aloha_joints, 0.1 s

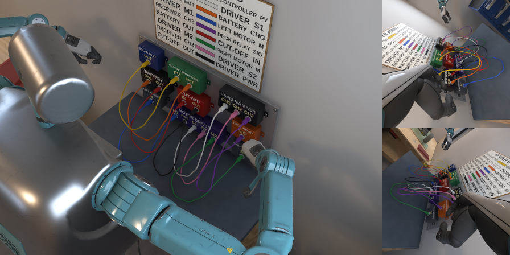R joints 35 87 -38 119 103 -39 -48, 425 -319 290, 36 1 -93, 41 89 17, 10, tips 17 29 106, 18 65 108, 6 44 74. L joints 8 96 -16 114 124 -34 -68, 424 360 289, 37 -2 -93, -41 89 -18, 10, tips 18 -29 107, 18 -65 108, 6 -44 74. Torso joints 451. Base. Camera -295 -671 1308, 52 42 -74, 64 -77 0
[0.131, 1.672, -0.284, 1.985, 2.164, -0.591, -1.186, 0.11, 0.018, -0.029, 0.107, 0.018, -0.065, 0.108, 0.006, -0.044, 0.074, 0.612, 1.520, -0.659, 2.084, 1.800, -0.681, -0.833, 0.11, 0.017, 0.029, 0.106, 0.018, 0.065, 0.108, 0.006, 0.044, 0.074, 0.451, 0.000, 0.000, 0.000]

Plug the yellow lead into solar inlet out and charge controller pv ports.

done
